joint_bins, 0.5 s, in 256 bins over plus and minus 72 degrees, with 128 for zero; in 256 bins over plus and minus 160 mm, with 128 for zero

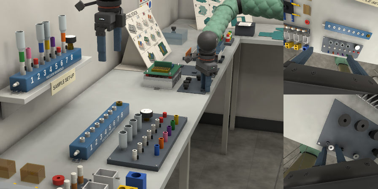R joints 88 48 -103 134 -102 80 -132, 526 -130 12, 0 0 -100, 63 -78 0, 27. L joints -21 121 21 101 118 -81 21, 693 556 329, 0 0 -100, 0 -100 0, 110. Torso joints 640. Base. Camera 195 1803 678, 29 -90 -34, -95 -31 0

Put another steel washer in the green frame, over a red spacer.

128 128 128 128 128 127 128 28 128 128 128 128 128 128 128 255 128 128 128 128
